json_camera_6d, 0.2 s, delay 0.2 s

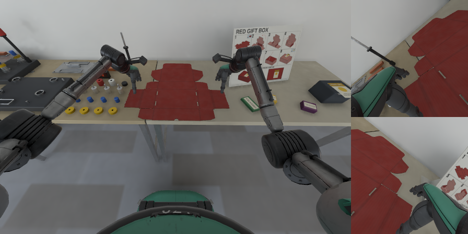R 241 -176 635, -4 65 76, 4 -75 65, 96, tips 15 -12 123, 21 106 124, 4 106 125, -13 107 122, -28 104 102. L -211 -175 642, 0 65 76, 0 76 -65, 96, tips 15 12 123, 21 -106 124, 4 -106 125, -13 -107 122, -28 -104 102. Base. Head 0 45. Camera 1275, 0 -60 -80
{"right": {"position": [0.241, -0.176, 0.635], "rotation": [-0.999, -0.052, -0.003, 0.037, -0.755, 0.655], "gripper": 0.096, "thumb": [0.015, -0.012, 0.123], "index": [0.021, 0.106, 0.124], "middle": [0.004, 0.106, 0.125], "ring": [-0.013, 0.107, 0.122], "little": [-0.028, 0.104, 0.102]}, "left": {"position": [-0.211, -0.175, 0.642], "rotation": [1.000, -0.002, -0.001, 0.001, 0.756, -0.655], "gripper": 0.096, "thumb": [0.015, 0.012, 0.123], "index": [0.021, -0.106, 0.124], "middle": [0.004, -0.106, 0.125], "ring": [-0.013, -0.107, 0.122], "little": [-0.028, -0.104, 0.102]}, "base": [0.000, 0.000, 0.000], "head": [0.001, 0.785]}

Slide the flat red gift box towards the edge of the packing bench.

{"right": {"position": [0.212, -0.177, 0.640], "rotation": [-1.000, -0.001, 0.002, 0.002, -0.750, 0.662], "gripper": 0.096, "thumb": [0.015, -0.012, 0.123], "index": [0.021, 0.106, 0.124], "middle": [0.004, 0.106, 0.125], "ring": [-0.013, 0.107, 0.122], "little": [-0.028, 0.104, 0.102]}, "left": {"position": [-0.211, -0.175, 0.642], "rotation": [1.000, -0.002, -0.001, 0.001, 0.756, -0.655], "gripper": 0.096, "thumb": [0.015, 0.012, 0.123], "index": [0.021, -0.106, 0.124], "middle": [0.004, -0.106, 0.125], "ring": [-0.013, -0.107, 0.122], "little": [-0.028, -0.104, 0.102]}, "base": [0.000, 0.000, 0.000], "head": [0.001, 0.785]}
